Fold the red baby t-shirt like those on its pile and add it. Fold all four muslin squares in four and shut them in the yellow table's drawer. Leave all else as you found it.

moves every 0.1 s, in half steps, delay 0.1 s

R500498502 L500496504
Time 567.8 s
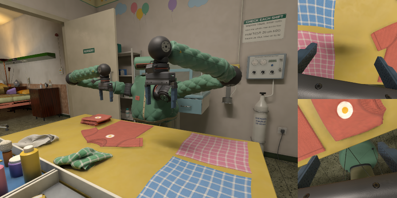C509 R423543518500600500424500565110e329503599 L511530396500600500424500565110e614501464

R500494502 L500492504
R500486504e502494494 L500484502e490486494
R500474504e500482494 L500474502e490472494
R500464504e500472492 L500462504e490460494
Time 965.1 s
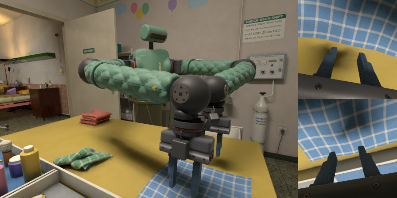C509 R517566325492599489583501444041e438492426 L550567368498600497416500554039e632492466

R502512476498498500500 L488508488
L496502494
R502498500
hold
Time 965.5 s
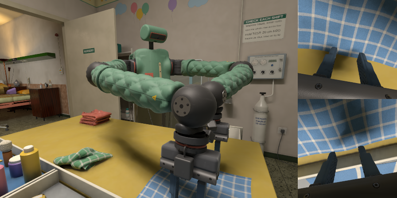C509 R517569318492599489584501446041e445495426 L547570364498600497416500554039e627494464

hold
hold
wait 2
L502496502
hold
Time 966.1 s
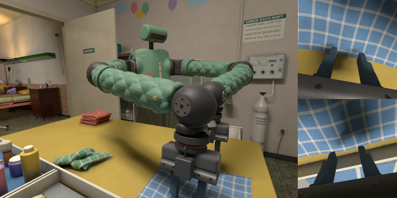C509 R517570318492599488584500446041e445495425 L547570364498600497416500554039e627495464

hold
hold
R500514504 L502512504
R500530506 L502528504
R502540506502502498500 L504538504500502500500
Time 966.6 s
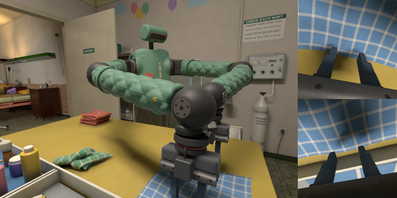C509 R517572318492599488584500446041e445495426 L547572364498600497416500554039e627495464

R502536504 L502534502
R500522504 L502520502
L500504502
R500494506
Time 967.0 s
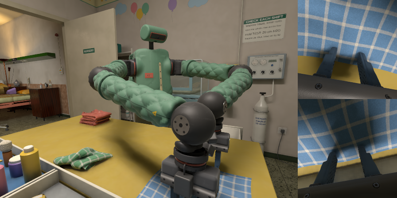C509 R518578318493599489584500445041e446500426 L548579364498600497416500555039e627499464

hold
hold
R500500502 L502500502
R500504502 L502504502
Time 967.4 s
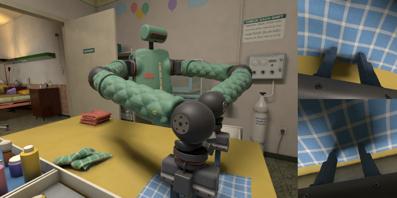C509 R518578318493599489584500445041e446500426 L548578364498600497416500555039e627499464

R500504502 L500504502
R500502502500500500492 L498502502500500502494
L500502502
R500502504
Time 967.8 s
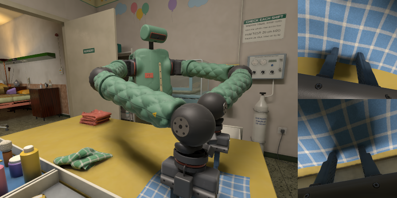C509 R518579318493599490584500445041e447501426 L548579364498600497416500555033e626500464

L500504502
R500502502500500500490 L500504502500500500492
hold
R500504504500500500503
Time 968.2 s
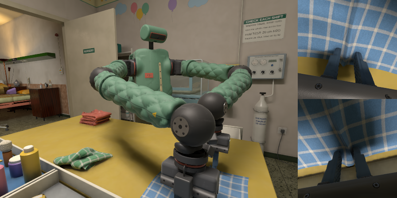C509 R518579318493599490584500445023e447501426 L548579364498600497416500555025e626500464

hold
R500504504500500500496 L500504504500500500493
hold
R498502504
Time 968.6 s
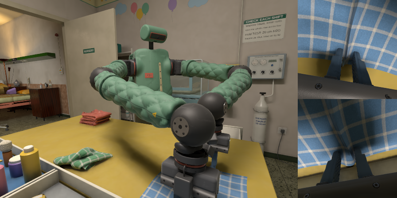C509 R518579318493599490584500446026e448501426 L548579364498600497416500555018e626500464

R498502504500502500492
hold
hold
L500502504
hold
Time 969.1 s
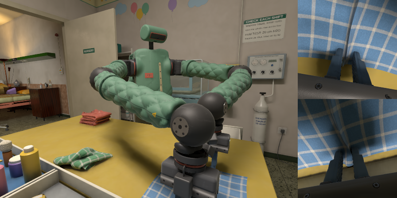C509 R518579318493599490583500445019e447501426 L548579364498600497416500555018e626500464

R500502502498500500493 L500504502500500500493
hold
hold
L500502504
R500502504500500500494 L500502504500500500494
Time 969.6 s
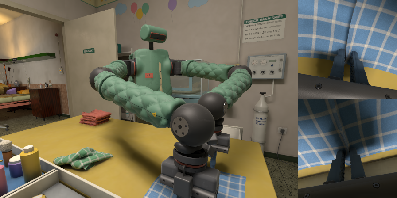C509 R518579318494599489583499445012e447501426 L548579364498600497416500555011e626500464

R500502504500500500494 L500504504500500500494
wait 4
R498504504
hold
hold
R500502502
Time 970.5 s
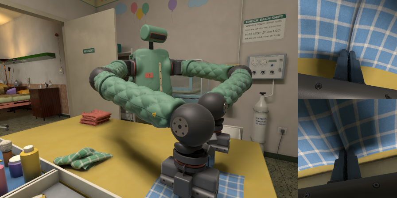C509 R518579318494599489583499445003e447501426 L548579364498600497416500555002e626500464

hold
hold
R498504504
hold
R498502504
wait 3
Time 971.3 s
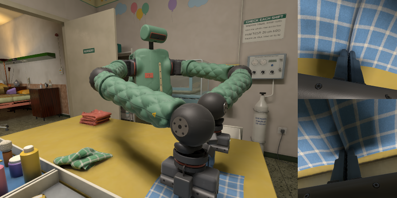C509 R518579318494599489583499445003e447501426 L548579364498600497416500555002e626500464

L498502504
hold
L498504504
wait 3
R500504502
hold
R498504504
R498502504
hold
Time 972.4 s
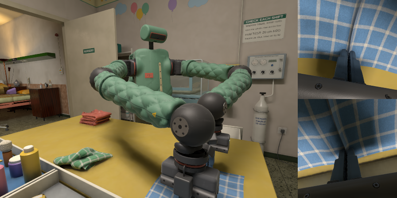C509 R518579318494599490583499445003e447501426 L548579364498600497416500555002e626500464

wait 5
L500502502
hold
L500504504
hold
hold
hold
hold
R498504504
hold
hold
R500502502
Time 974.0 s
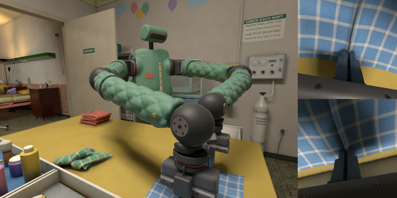C509 R518579318494599489583499445003e447501426 L548579364498600497416500555002e626500464

hold
hold
R498504504
hold
R498502504
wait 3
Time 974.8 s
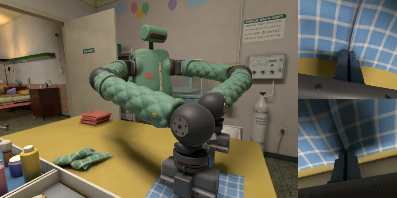C509 R518579318494599489583499445003e447501426 L548579364498600497416500555002e626500464

hold
R500490504 L500492504
R500476504 L500476504
R500454504502498500495 L498454504500502500495
R500438506 L500438506
R500430506502500500500 L502432506
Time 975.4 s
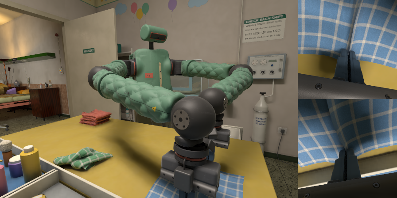C509 R518574318494599491584500446002e446499426 L548574364498600497417500555002e627498465

R502432506502500500500 L502432506e492476494
R504434508502500498500 L504434508502500500500
R504436510e530480496 L506436510
R508436514502500498500e526478500 L508438516502500498500
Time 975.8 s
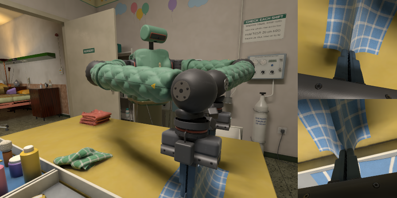C509 R518560319494599492584500445002e444494425 L548560365498600498417500555002e629491465

R514440524e528482496 L510442522502500498500
R518446534504500498500 L518446534
R524456542 L525458544500498500500
R527468548504498498500 L527466548
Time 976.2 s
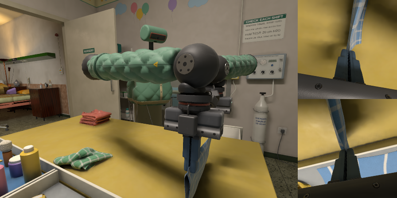C509 R521549324496600494584500446002e441487425 L551549370499600498417500555002e634486467

R531474550 L529474552502498500500
R531482554504498498500 L529484556502498500500e536500524
R533490556 L531490556e538502526
R531494556 L531496558e536506526
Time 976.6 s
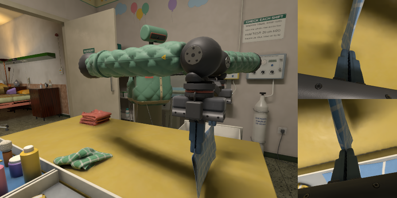C509 R528545334497600495585500447002e437485425 L557545381499600498416500554002e644483473

R531496556502498498500 L529496558502498500500e536510526
R531498556504498498500 L529498558e534510526
R531498558 L529498558e534508528
R531498558 L531498558502500498500e532508528
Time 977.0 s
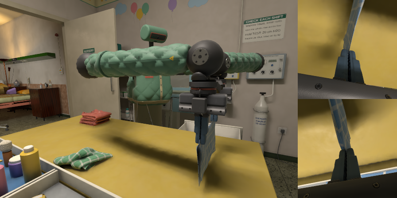C509 R534545345498600497585500448002e435485426 L564545393499600499415500553002e654482481

R531496558502500500500 L529496558e530508526
R531498558502498498500e522512496 L529498558502498500500e530506528
R531498558502498498500 L529498558502498500500
R527498556 L527498556
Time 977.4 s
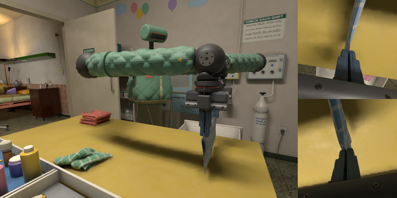C509 R541545357498600498586500448002e434485426 L570545404499600499415500552002e663482489

R527500556502498500500 L525498558
R525500556502498498500 L523500558502498500500
R525502556 L523502558
R521502552502500498500 L519504554500498500500
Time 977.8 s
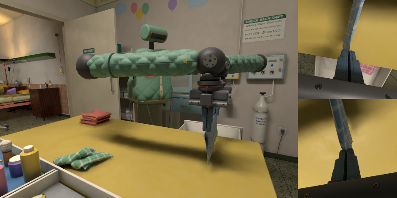C509 R547545369499600499586500449002e433487426 L576545416499600500414499552002e671482497

R517502544502498500500e520510498 L515502544
R510502532502498500500e518504498 L510500532
R506500520e518508498 L506500522e506498506
R502500512 Le500500498
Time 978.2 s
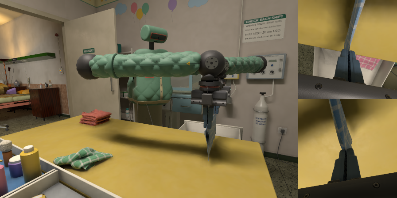C509 R551546376499600499586500450002e434487426 L579546424499600500414500551002e676484504

L498496504
hold
hold
hold
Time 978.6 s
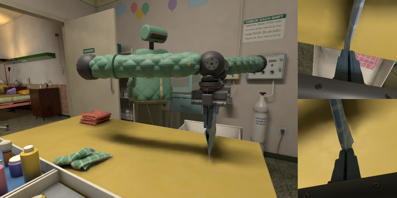C509 R551547377499600500586500450002e434487426 L579547425499600500414500551002e677483505

L498496502
R498494502 L496496502
R498494504
L496496502
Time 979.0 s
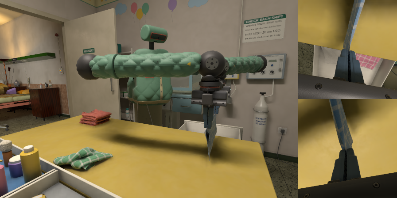C509 R551546377499600500587500450002e434487426 L579546425499600500414500551002e677483505

hold
hold
hold
hold
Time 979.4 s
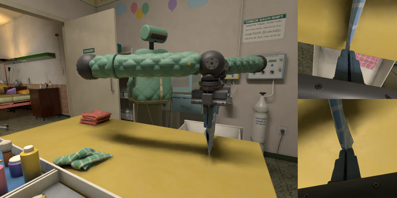C509 R551546378499600500587500450002e434487426 L579546425499600500414500551002e677483505

hold
hold
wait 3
R492500502498500494500 L492498504498498494500
R488504504494500490500 L488502506494498488500
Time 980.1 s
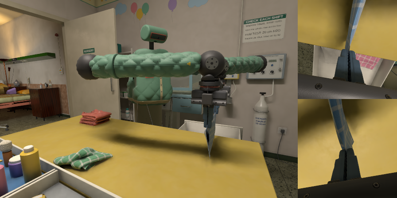C509 R551546378500600500587500450002e434487426 L579546425500600500414500551002e677483505

R478508506492500484500 L480506510490500482500
R474510510490500478500 L474508514488500478500
R472510512488500476500 L470508516488500478500
R472512516486500476500 L472510518488500476500
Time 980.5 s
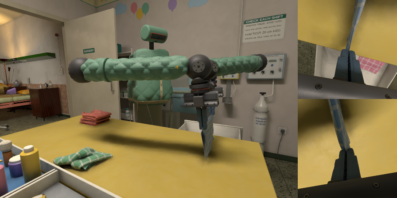C509 R547548379512599493586486450002e424491427 L575548427513599492415515550002e674481501

R472510518488500476500 L472510518488500476500
R472508518488500478500 L472510518488500478500
R470510516488500480500 L470510516488500480500e462494458
R472510516490500480500e448528521 L472510518490500480500
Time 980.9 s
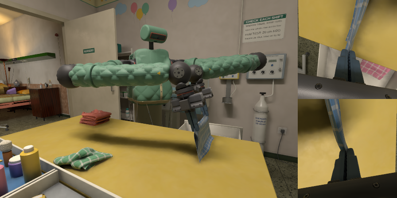C509 R542551382528595484582468453002e408497432 L570551430528595484418532548002e667480494

R470510518492500482500e446520523 L472510518490500482500
R470506518490500484500e452520523 L470508518492498484500
R470514518492500486500 L470514520492498486500
R472512518492500488500 L470512518492500488500
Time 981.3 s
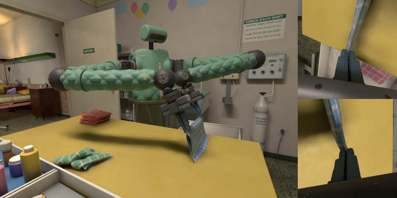C509 R536554386539589477577455455002e395500437 L564554434540589478423546545002e660478486

R472512518494500488500 L472514518494500490500
R472514518494500490500 L474516518496500490500
R472518516494500492500 L472516518496500490500e460494466
R474518518496500492500 L472518518496500492500e452474465
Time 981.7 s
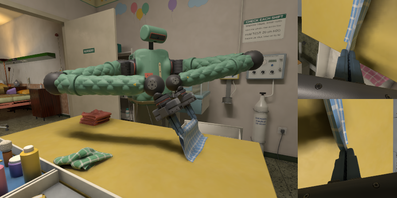C509 R530557389546585474573447457002e385505442 L558557437546585474427553543002e652479480

R474520518496500492500 L474518518496500494500e454478469
R476520518496500494500 L476520518496500494500e456484471
R476522516496500496500 L476522518e452478471
R478524518498500496500 L476524518498500496500e458488472
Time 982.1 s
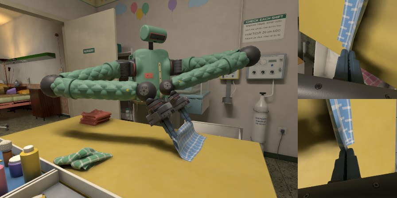C509 R524562392550582471571442459002e378508448 L552562440550581471430558541002e643474473

R476524516498500496500 L478526516498500496500
R478526516 L478526516
R478526514 L478526516
R478526514 L478526516
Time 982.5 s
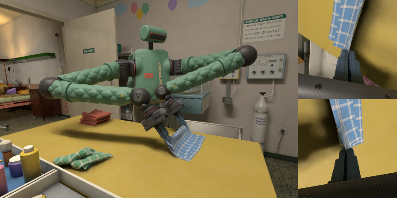C509 R519568395552580470569440460002e372511452 L547568443552580470431560540002e635474468

R478526516 L478528516
R478526516 L478526516
R480520514 L480522514
R482516514 L482518514
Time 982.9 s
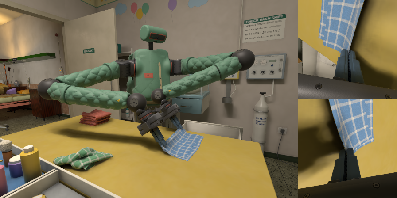C509 R514574398552580470569440460002e368513456 L542574446552580470431560540002e630480465

R486510512 L486510512
R490506508 L490506508
hold
hold
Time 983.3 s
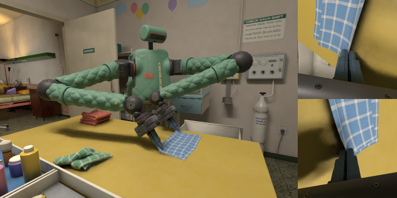C509 R511576400552580471569440460002e365514458 L539576448552580470431560540002e626483463

hold
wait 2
R504498504 L504498504
hold
hold
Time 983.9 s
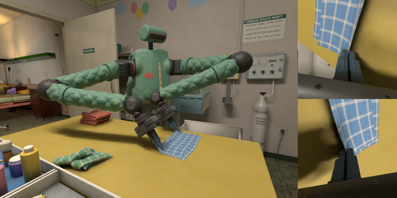C509 R511577400552580471569440460002e365514458 L539576448552580470431560540002e626483463

hold
R502494500498502500510 L502496502498500498510
R504490500498502498517 L504492502498500498517e496494498
R504490500 L504490502e502494500
R504490502500500500524 L504490500500500500509e506496502
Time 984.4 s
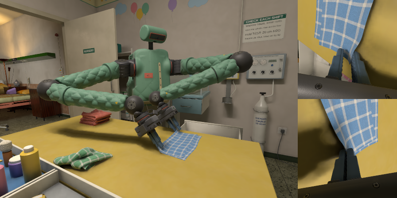C509 R512576400552580469569440459004e365515458 L540576448553579470431561540019e626482463

R504490500e508496492 L504490500e504496504
R506490500498500500500 L504490502
R502488502
R498498508 L500498506
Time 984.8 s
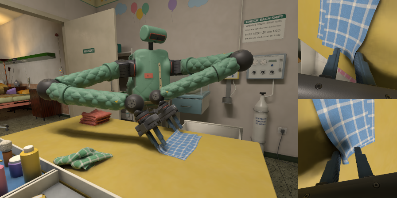C509 R512574399552579469568439460028e366513457 L540574447553579470431561540028e627480464

hold
R500496502500500500503 L498496502498500500503
hold
hold
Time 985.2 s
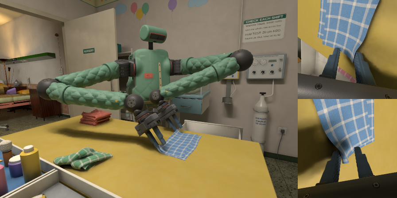C509 R512574400552579469568439460028e365513458 L540574448553579469432561540028e627481463

hold
hold
hold
R492482508504500506500 L492482510504500506500
R482468516508500512504 L482468514508502512504
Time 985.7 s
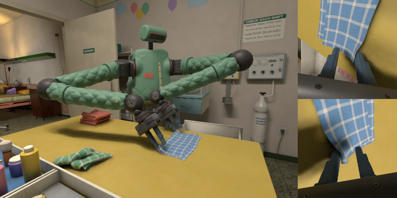C509 R512574400552580469569439460031e365513458 L540574448553579469431561540031e626481463

R478458522512504518500 L488460508510506520500
R478462526516510520507 L500462498510512524503
R486468526518518518500 L514468484508520524500
R492476524518524514500 L522478476506528522500
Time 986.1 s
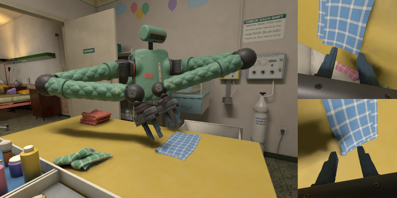C509 R507567404541588475573452451038e365508456 L538566448539588473426548548037e634478467

R496484520516528508500 L526486470504530518500e567490545
R498488518514530506500 L526488470504530516500e559488543
R500492520514532504500 L522490470504532514500e559494543
R504492520514532504503 L522492470504534514503
